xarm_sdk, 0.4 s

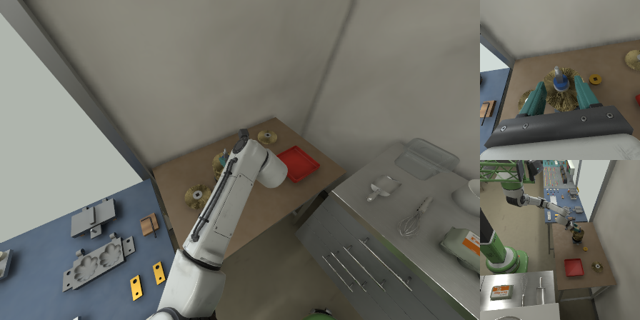R 858 -12 204, 82 6 -57, 7 -100 0, 56. Base. Head -31 50. Camera 508 155 649, 55 -33 -77, -52 -86 0
arm.set_servo_cartesian([857.9, -12.1, 204.1, 179.9, -54.9, 4.1])
arm.set_gripper_position(504)
base.move(0.0, 0.0, 0.0)
head.move(-31.0, 50.0)

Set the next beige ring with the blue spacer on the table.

arm.set_servo_cartesian([884.0, -10.2, 170.7, 180.7, -55.2, 4.0])
arm.set_gripper_position(314)
